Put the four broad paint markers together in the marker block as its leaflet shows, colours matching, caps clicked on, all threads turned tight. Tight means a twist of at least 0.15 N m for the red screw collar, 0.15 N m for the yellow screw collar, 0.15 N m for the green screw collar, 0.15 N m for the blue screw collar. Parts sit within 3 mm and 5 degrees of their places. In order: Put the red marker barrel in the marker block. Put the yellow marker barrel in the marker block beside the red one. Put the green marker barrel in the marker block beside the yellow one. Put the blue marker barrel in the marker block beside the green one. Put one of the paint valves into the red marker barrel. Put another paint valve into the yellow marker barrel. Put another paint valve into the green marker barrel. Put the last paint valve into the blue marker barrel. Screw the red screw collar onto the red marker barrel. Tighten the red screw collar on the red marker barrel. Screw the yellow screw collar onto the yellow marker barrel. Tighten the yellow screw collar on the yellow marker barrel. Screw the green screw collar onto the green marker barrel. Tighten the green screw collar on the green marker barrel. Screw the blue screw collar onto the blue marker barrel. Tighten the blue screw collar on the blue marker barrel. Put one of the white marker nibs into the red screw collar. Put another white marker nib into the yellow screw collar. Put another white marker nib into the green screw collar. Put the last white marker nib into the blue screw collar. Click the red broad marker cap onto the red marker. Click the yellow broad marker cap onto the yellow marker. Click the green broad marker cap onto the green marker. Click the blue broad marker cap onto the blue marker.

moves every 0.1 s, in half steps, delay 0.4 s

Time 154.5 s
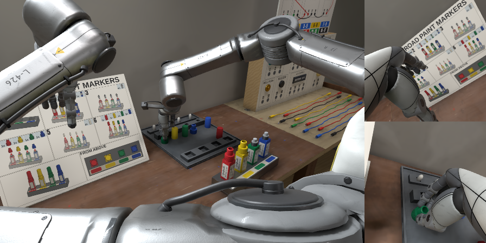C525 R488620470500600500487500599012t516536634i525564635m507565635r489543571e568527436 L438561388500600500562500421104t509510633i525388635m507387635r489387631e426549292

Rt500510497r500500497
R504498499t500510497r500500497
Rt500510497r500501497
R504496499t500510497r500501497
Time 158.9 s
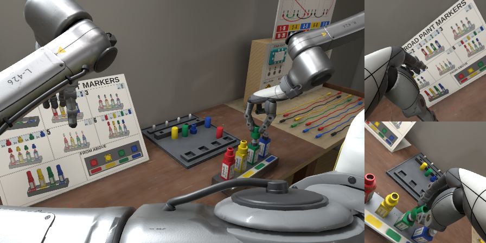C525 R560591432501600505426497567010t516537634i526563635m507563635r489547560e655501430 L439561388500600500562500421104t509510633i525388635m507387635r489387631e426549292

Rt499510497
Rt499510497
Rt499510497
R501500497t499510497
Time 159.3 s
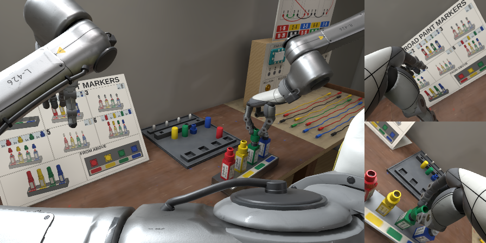C525 R560593432501600505426498567010t516537634i526563635m507563635r489547560e654501430 L439561388500600500562500421104t509510633i525388635m507387635r489387631e426549292

R502502499t499510497
R502506499t499510497
R501508497t499510497e489498506
R501510497t499510497e487498506
R499510498t499510497e485500507
R499510498t499510497
Rt499510497
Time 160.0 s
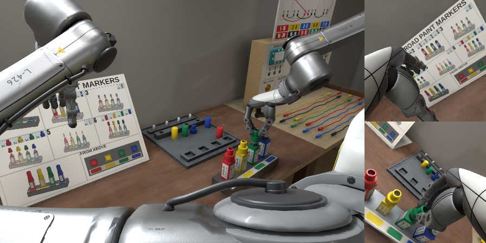C525 R560594432501600505426498567010t516537634i526563635m507563635r489547560e653502431 L439561388500600500562500421104t509510633i525388635m507387635r489387631e426549292

Rt499511497
Rt499513496i499494498m500494497
Rt499514495m500493497
R502500499498506501500t499515495i498493498
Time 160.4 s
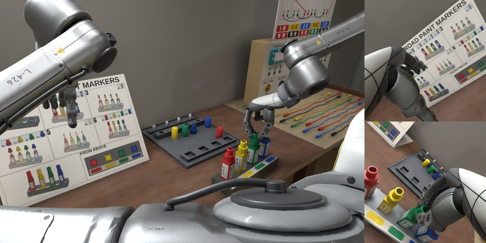C525 R560596432501600505425498567010t516537634i526563635m507563635r489547560e652502431 L439561388500600500562500421104t509510633i525388635m507387635r489387631e426549292

R502500499492520502500t499515495
R500500500490544503500t499515495
R500500500494576502500t499515495
R499500498498602501500t499515495e376488539
R499500498500612500500t499515495
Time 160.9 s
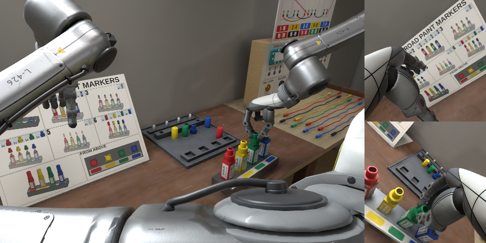C525 R560596432501600504428498569009t516538634i525563635m507563635r489547560e651502432 L439561388500600500562500421104t509510633i525388635m507387635r489387631e426549292

R499500498501614497500t499515495e358500528
R501500497501614496500t499515495
R501500497501614496500t499515495
R501500497499614498500t499515495e420524511
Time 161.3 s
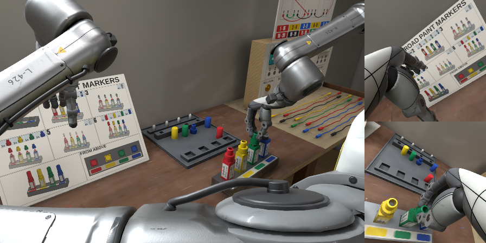C525 R560596432499600499487501599009t516538634i525563635m507563635r489547560e632500438 L438561388500600500562500421104t509510633i525388635m507387635r489387631e426549292

R501500497499614498500t499515495
R501500497499612498500t499515495
R501500497499612498500t499515495m499492497
R502500499500614500500t499515495e495530510
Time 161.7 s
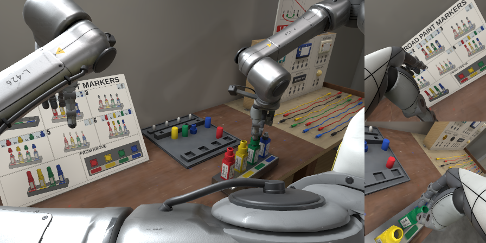C525 R560596432499600500555501584009t516538634i525563635m507563635r489547560e612503441 L438561388500600500562500421104t509510633i525388635m507387635r489387631e426549292

R502500499498614501500t499515495
R502500499498614501500t498515495
R502500499498614501500t498515495e540526508
R504500499498614501500t498515495
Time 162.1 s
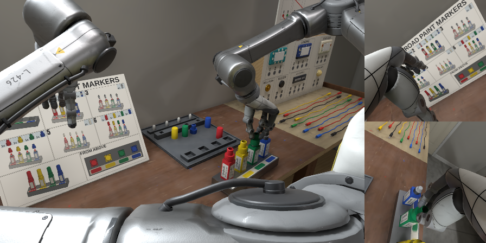C525 R560596432500600500598500518009t516538634i525563635m506563635r489547560e607509443 L438561388500600500562500421104t509510633i525388635m507387635r489387631e426549292

R502500499499614503500t498515495
R504500499499614503500t498515495
R502500499499614503500t498515495e581506491
R502500499498614501500t498515495
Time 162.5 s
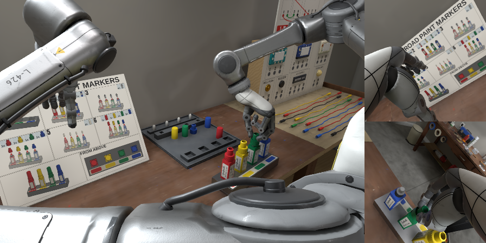C525 R560596432500600500574500433009t516538634i525563635m506563635r489547560e615514445 L438561388500600500562500421104t509510633i525388635m507387635r489387631e426549292

R502500499501614502500t498515495
R504500499501614502500t498515495
R504500499499598503500t498509497i500496498m500495498
R502500499499554504500t500502500i500499500m500499500
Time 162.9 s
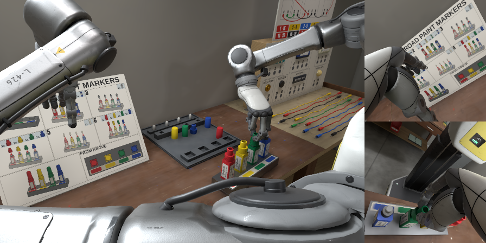C525 R560596432501600500513500401009t516538634i525563635m506563635r489547560e632515443 L439561388500600500562500421104t509510633i525388635m507387635r489387631e426549292

Rt500499500i500501500m500501500
R497500499501500502500
R499500498498480501500t500500499i500502500m500501500
R501500497500438500500t500500499m500502500e440504523
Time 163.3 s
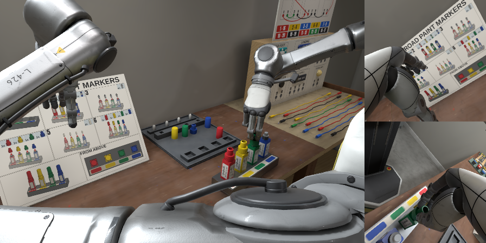C525 R560596432501600500444501417009t516537634i525562635m506563635r489547560e648515438 L439561388500600500562500421104t509510633i525388635m507387635r489387631e426549292

R501500497500402500500t499497500i500505500m500505500
R497498497500386500500t499494500i500507500m500508500r500498504
R497498497502382499500t499495500m501509501r500497507
R499498496502382499500i500503500r500497507e394494517
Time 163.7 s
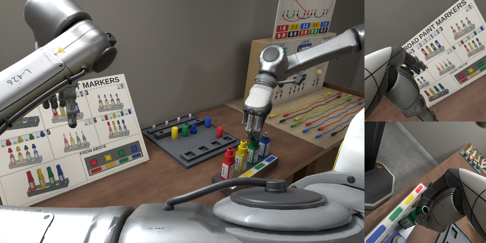C525 R560596432500600500459500409013t516535634i525565635m506564635r489547560e644515440 L439561388500600500562500421104t509510633i525388635m507387635r489387631e426549292

R501496497501384497500m501501500r500499506
R501496496501384497500m500498500r500500504
R501498497503384497500t500500501r500500503e424484499
R501498497504382499500
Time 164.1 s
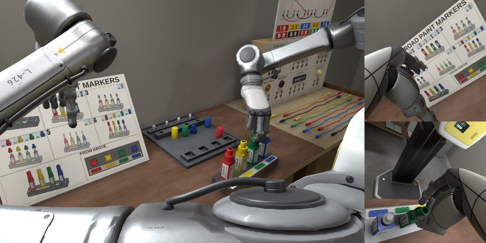C525 R560596432498600500530500404025t515530634i525571635m506572635r489544565e625516444 L438561389500600500562500421104t509510633i525388635m507387635r489387631e426549292

R499498498502384499500r500500501
R499498498502384499500e463474491
R501498497504384499500
R501496497504382499500
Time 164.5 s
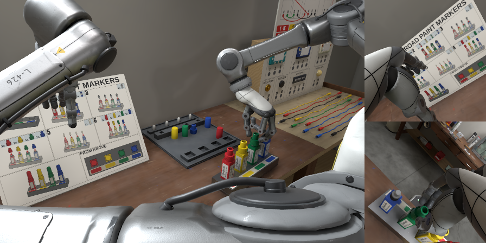C525 R560596432499600499594501467025t515530634i525571635m507571635r489544571e611513444 L438561388500600500562500421104t509510633i525388635m507387635r489387631e426548292

R501496497502382499500e515470489
R502496499502384499500
R504498499502384499500
R503498497501384502500e582480488
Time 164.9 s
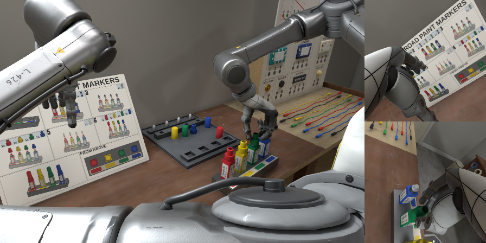C525 R560596432499600499593501538025t515530635i525571635m507571635r489544571e608507443 L438561388500600500562500421104t509510633i525388635m507387635r489387631e426548292

R503498497501384502500
R503496497501384502500
R501496497501382502500e638502466
R501496497501384502500
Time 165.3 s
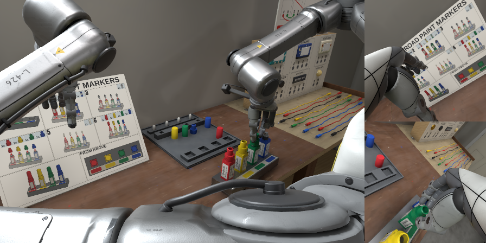C525 R560596432500600499534500594025t515530635i525571635m507571635r489544571e619502440 L438561388500600500562500421104t509510633i525388635m507387635r489387631e426549292

R502496499501402504500t501504500i500499501m500497500
R502496499500446506500t501506500i500497501m500495500
Ri500496500
R499498498499500503500t501505500i500494500m500495500
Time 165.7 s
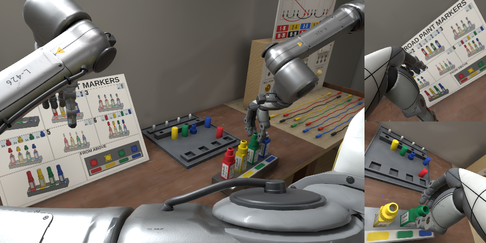C525 R560596432502600499453501588025t515530635i525571635m507571635r489544571e645502434 L439561388500600500562500421104t509510633i525388635m507387635r489387631e426549292

R499498498500504500500t501505500i500494500m500495500
R501498497500504500500t500500499i500495500m500500499
R503500497500522500500t500504499i500499499m500498499
R501500497500562500500t501510497i500497499m500495498r500500499e429488527
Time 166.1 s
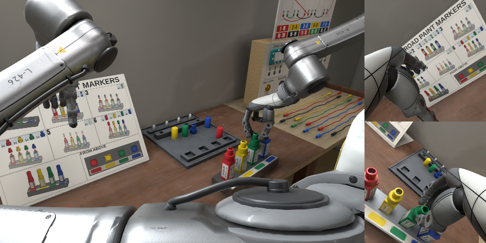C525 R560596432500600500426500568016t516535635i525567636m507567635r489544571e654503431 L439561388500600500562500421104t509510633i525388635m507387635r489387631e426549292

R499500498500598500500t502516495i499495498m500492497r500500497
R497498499500614500500t502518494i499493498m499489496e355488540
R497498497501616497500t502517494i498493497m499489495r500500497
R499498496501616496500t501516494r500500497
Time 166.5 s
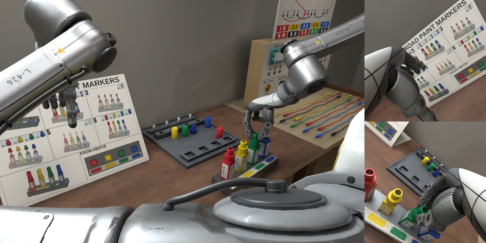C525 R560596432500600499435500576013t516536635i525564635m507567635r489544571e648503433 L439561388500600500562500421104t509510633i525388635m507387635r489387631e426549292

R501500497501616496500t501516495r500500497e387518519
R501500497501616497500t501516495r500500497
R501498497499616498500t501516495r500501497
R501498497499616498500t501516495i499493498r500501497e455530510
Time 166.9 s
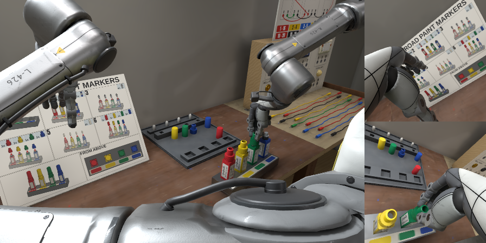C525 R560596432499600499509501600011t516538634i525564635m506567636r489544568e622502440 L438561388500600500562500421104t509510633i525388635m507387635r489387631e426549292

R500500500499616498500t501516495r500501497
R500500500500616500500t501516495
R501500497498616501500t501516495m500489495r500501498e509530510
R502498499498618501500t501516495
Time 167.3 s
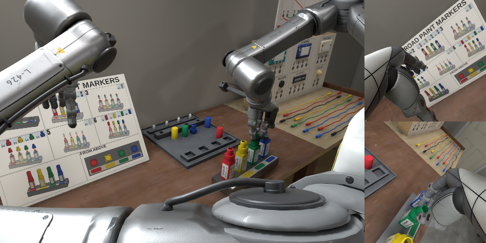C525 R560596432499600500579501561011t516538634i525564635m506567636r489544564e608507443 L438561388500600500562500421104t509510633i525388635m507387635r489387631e426548292

R502498499498616501500t501516495r500502499
R502498499500616500500t501516495
R502500499501616502500t501516495e561516501
R502498499499616503500t501516495
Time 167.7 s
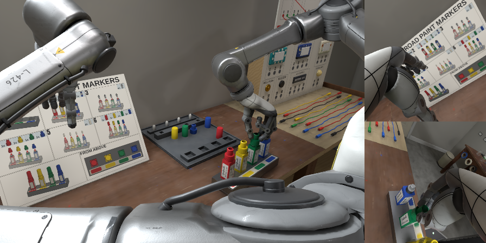C525 R560596432500600500596500472011t516538634i525564635m507567636r489546561e610513444 L438561388500600500562500421104t509510633i525388635m507387635r489387631e426548292

R502498499499618503500t501516495
R503498501499618503500t501516495m499488495
R504498501499616503500t501516495
R502498499499616503500t501516495e599492468
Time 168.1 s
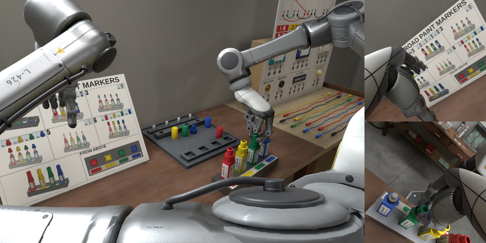C525 R560597432501600501554500416011t516538634i525564635m507567636r489547560e623516445 L438561388500600500562500421104t509510633i525388635m507387635r489387631e426549292

R501498497499598503500t500510497i499496499m500493497
R501498497501556502500t500502500i500499500m500499500
Rt500499500i500501500m500501500
Rm500501500
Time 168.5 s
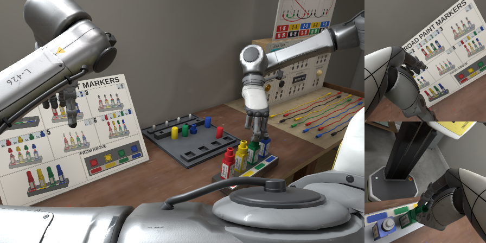C525 R560597432501600500474500403011t516538634i525563635m507567636r489547560e643516440 L439561388500600500562500421104t509510633i525388635m507387635r489387631e426549292

Ri500501500m500502500
Rt500499500i500501500m500502500
Rt499496500i500505500m500505500
Rt499493500i500506500r500498504
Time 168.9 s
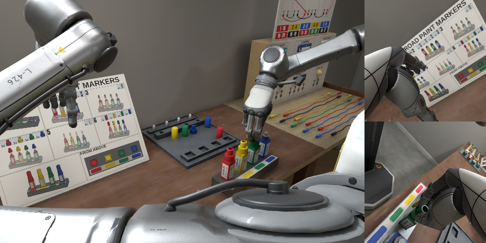C525 R560597432500600500443500418014t516536635i526565635m507567636r489547560e649515438 L439561388500600500562500421104t509510633i525388635m507387635r489387631e426549292

Rt499495499m500502499r500499505
Ri500502500r500499506
Rr500499506
R501498497500498500500r500499505
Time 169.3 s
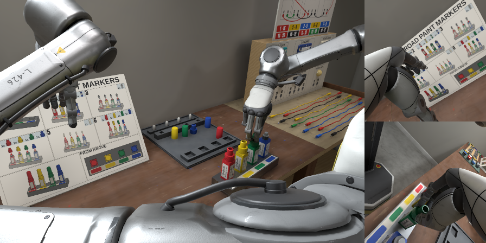C525 R560597432500600500443500418022t516533635i526569635m507572636r489547561e649515438 L439561388500600500562500421104t509510633i525388635m507387635r489387631e426549292

R501498497500492500500r500498504
R499498498500456500500
R499498498500414500500
R497500499500390500500r500500501
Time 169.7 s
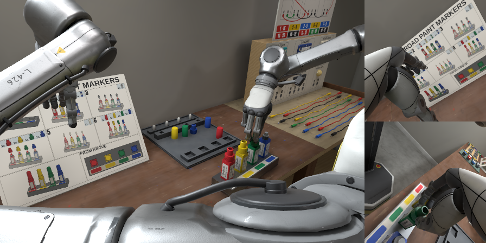C525 R560597432500600500443500418025t515530634i526571635m507571635r489545569e649515438 L439561388500600500562500421104t509510633i525388635m507387635r489387631e426549292

R497500499500384500500e390504529
R499498496501382497500
R501496496501384497500
R501498496501384497500
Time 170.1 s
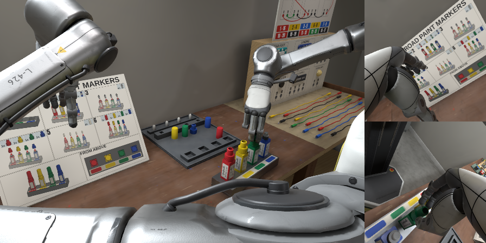C525 R560597432499600500490500400025t515530634i526571635m507571635r489543571e637517442 L439561388500600500562500421104t509510633i525388635m507387635r489387631e426549292

R501498497502384499500e420484500
R499498498504382499500
R501496496504384499500
R501498496501384497500e458474492
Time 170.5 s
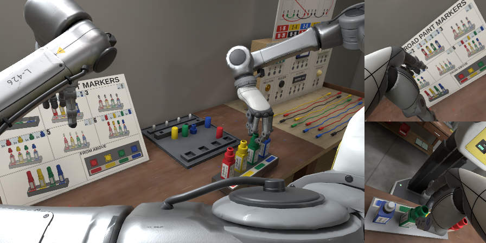C525 R560597432499600499559500419025t515530634i526571635m507572635r489544571e619517445 L438561388500600500562500421104t509510633i525388635m507387635r489387631e426548292

R501498497501384497500
R502498499502382499500
R501498497503382501500
R501496497503384501500e526470490
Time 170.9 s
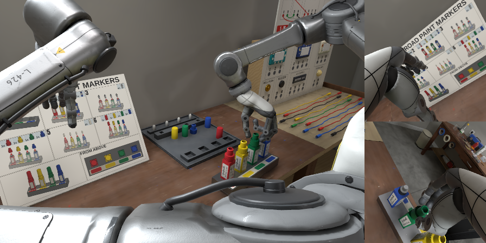C525 R560597432499600499599501489025t515530634i526571635m507572635r489544571e609512444 L438561388500600500562500421104t509510633i525388635m507387635r489387631e426548292

R501496497502384499500
R503498497502384499500
R503498497503384501500e594482485
R504498499501384502500
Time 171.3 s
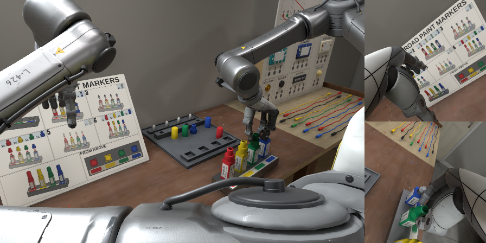C525 R560597432499600499575501567025t515530634i526571635m507572635r489544571e611506442 L438561388500600500562500421104t509510633i525388635m507387635r489387631e426548292

R501496497501384502500
R503496497501382502500e640504460
R503498497499388503500i500499500m500499500
R502496499499426504500t500503501i500495500m500495500
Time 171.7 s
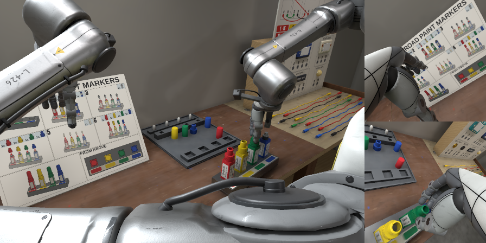C525 R560597432500600499501501600025t515530634i526571635m507572635r489544571e629502439 L438561388500600500562500421104t509510633i525388635m507387635r489387631e426549292

hold
R499498498499498504500t501504500i500495500m500495500
R499498498501504502500t501505500i500495500m500495500
R501498497500504500500t501505500i500495500m500495500
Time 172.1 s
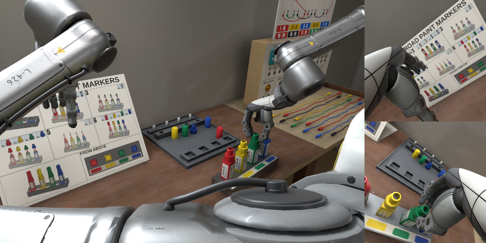C525 R560597432501600500427501569023t515530634i526570635m507570635r489544571e652503432 L439561388500600500562500421104t509510633i525388635m507387635r489387631e426549292

R501498497500510500500t500501500i500499500m500499500
R501500497500544500500t500506498i499498499m500497498r500500499
R501500497500586500500t501513495i499496497m500494496r500500497e401490538
R499500496500610500500t502517494i499493497m499491496
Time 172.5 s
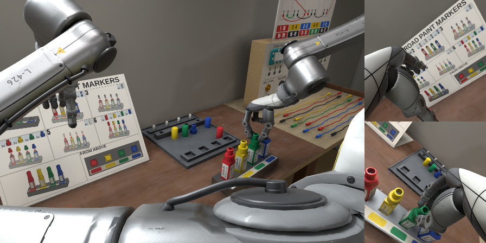C525 R560597432500600500427500568015t516534635i526564636m507566636r489544571e653504431 L438561388500600500562500421104t509510633i525388635m507387635r489387631e426549292

R497498497501616497500t501516495r500500497e351494539
R499498496501616497500t501515495m499489496r500500497
R501498497501616497500t501515495r500500497
R503500497499616496500t501514495m500489495r500500497e402520514
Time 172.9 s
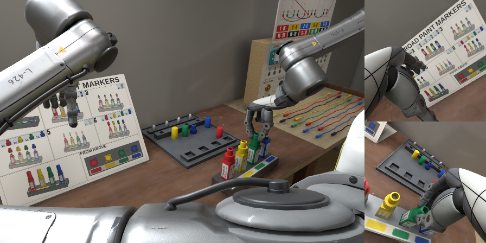C525 R560597432499600499470501595012t516536634i525562635m507567636r489544569e638502437 L439561388500600500562500421104t509510633i525388635m507387635r489387631e426549292

R501500497499616496500t501514495r500501497
R499500498499616498500t501514495r500501497
R499498498499616498500t501514496r500501497
R501500497497616499500t501514495r500501497e484530509
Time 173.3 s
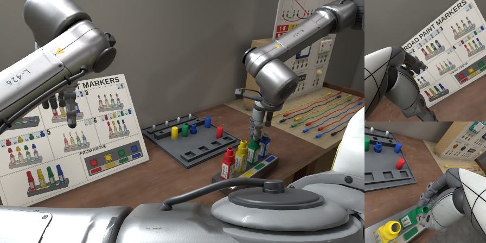C525 R560597432499600500541501591011t516537634i526562634m507567636r489544566e615505442 L438561388500600500562500421104t509510633i525388635m507387635r489387631e426549292

R501500497498616501500t501514495
R501500497498616501500t501514495r500501498
R502500499498616501500t501514496r500501499
R501498502501616502500t501514496e548522506
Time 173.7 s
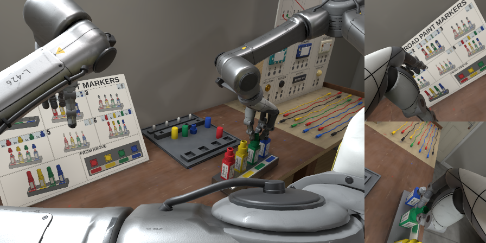C525 R560597432500600500595500532011t516537634i526562634m507567636r489545562e607511444 L438561388500600500562500421104t509510633i525388635m507387635r489387631e426549292

R500498500501618502500t501514496m499489495
R502498499499618503500t501514495
R502498499499616503500t501514495e586510494
R503498501499616503500t500514495
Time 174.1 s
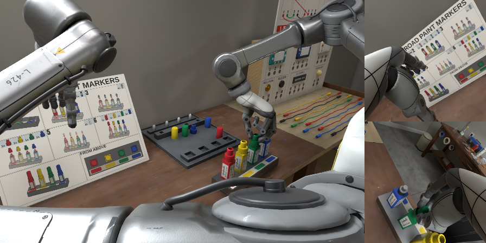C525 R560597432501600500582500443011t516537634i526562634m507567636r489546560e614516445 L438561388500600500562500421104t509510633i525388635m507387635r489387631e426549292

R502498499499616503500t500514496
R502498499501616502500t500514496m500488495
R502498499501612504500t500511497i499495499m500491496e596490465
R502498499499574504500t500504499i499498500m500496499
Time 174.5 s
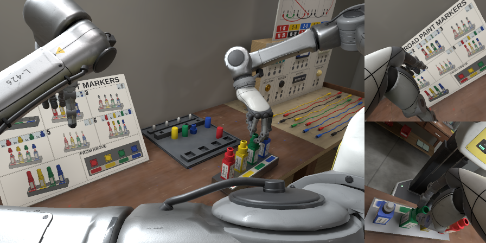C525 R560597432501600500523500403011t516537634i526562634m506567636r489546560e630518444 L439561388500600500562500421104t509510633i525388635m507387635r489387631e426548292

Rt500500499i500501500m500501500
R498498501501504502500
R498498501501492502500t500499500i500502500m500502500
R499498498501456502500t500499500
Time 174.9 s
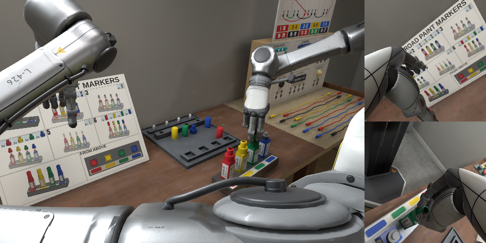C525 R560597432501600500448500415011t516536634i526561635m506567636r489546560e648516438 L439561388500600500562500421104t509510633i525388635m507387635r489387631e426549292

R503498495502414499500t500497500i500503500m500503500
R499498496502390499500t499497500i500504500m500504500
R497498499501384497500e390502529
R499498498501384497500i500504500r500499503
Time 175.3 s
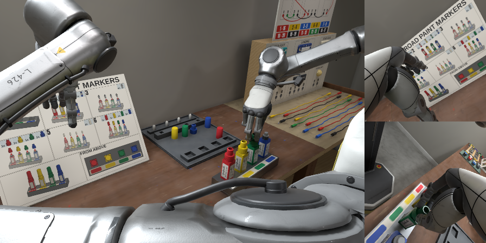C525 R560597432499600500454499411015t516535634i526563635m506568636r489546560e646517439 L439561388500600500562500421104t509510633i525388635m507387635r489387631e426549292

R501498496501384497500t500499500i500503500m500500499r500499506
R501498496501384497500t500499500i500503500r500499507e406492507
R499498498501382497500r500499506
R499498498501382497500t500499501r500499505
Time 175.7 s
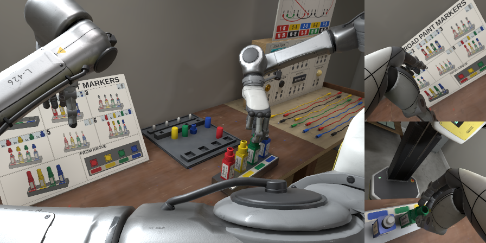C525 R560597432499600500531500405022t516532634i526567635m506572636r489546560e627518445 L438561389500600500562500421104t509510633i525388635m507387635r489387631e426548292

R501498497502384499500i500501501r500499504e448476494
R501498497504384499500
R501496497504382499500
R501496497502384499500m501499500
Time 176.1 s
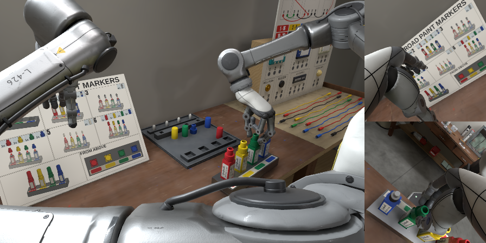C525 R560597432499600499587500450023t515531634i526570635m506572635r489545568e612516445 L438561388500600500562500421104t509510633i525388635m507387635r489387631e426549292

R501498497502384499500e508468491
R502498499502384499500
R502496499502384499500
R503498497503384501500e572476490
